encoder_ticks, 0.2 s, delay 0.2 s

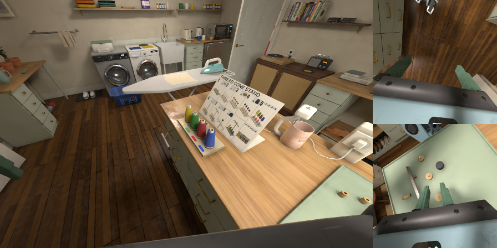R joints 105 134 -110 110 -68 95 -123, 42 -529 99, -17 59 -79, 98 14 -11, 26. L joints 133 89 -86 132 -68 111 -107, 280 396 311, 0 -1 -100, -43 90 -1, 110. Torso joints 478. Base. Camera 147 -8 565, 74 -7 -67, -10 -100 0
3237,3568,796,3297,1278,3124,648,26,3557,3058,1070,3546,1269,3314,825,110,478,0,0,2048

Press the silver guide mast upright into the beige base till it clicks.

3152,3573,747,3209,1270,3108,346,26,3558,3057,1071,3546,1270,3315,826,110,477,0,0,2048
